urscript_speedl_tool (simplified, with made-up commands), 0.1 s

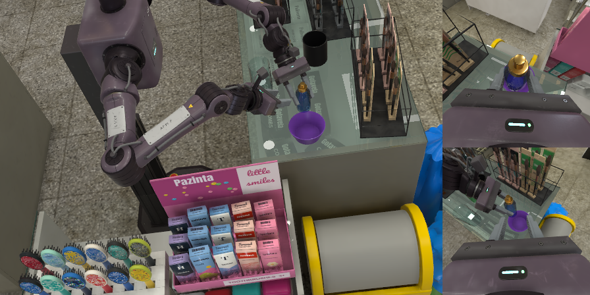R -29 1211 1043, 59 64 50, 64 0 -77, 44. L 42 1327 1131, 33 64 -69, -90 -1 -44, 44. Camera 2503, -14 80 58, 99 17 0

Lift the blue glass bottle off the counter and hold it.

right: speedl(in_tool([-0.003, 0.000, 0.057, 0.00, 0.00, 0.00]), a=5)
right: rq_move(152)
left: speedl(in_tool([0.108, 0.133, 0.072, -0.50, 0.04, 0.35]), a=5)
left: rq_move(175)
